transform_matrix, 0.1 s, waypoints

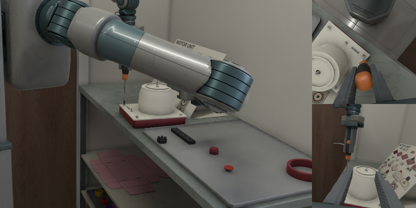R 519 -138 198, 19 98 -5, 98 -19 0, 50. L 495 162 198, 0 0 -100, -54 84 0, 29. Base. Camera -430 -1273 554, 58 76 -28, 81 -59 5
right matrix: 0.010 0.981 0.194 0.519 0.050 -0.195 0.980 -0.138 0.999 0.000 -0.051 0.198; gripper: 0.050
left matrix: -0.839 -0.545 0.001 0.495 -0.545 0.839 -0.005 0.162 0.001 -0.005 -1.000 0.198; gripper: 0.029
base: 0.000 0.000 0.000

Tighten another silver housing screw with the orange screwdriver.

right matrix: 0.012 0.981 0.194 0.520 0.057 -0.195 0.979 -0.138 0.998 -0.001 -0.058 0.198
left matrix: -0.927 -0.375 -0.001 0.495 -0.375 0.927 -0.004 0.163 0.002 -0.004 -1.000 0.195; gripper: 0.019
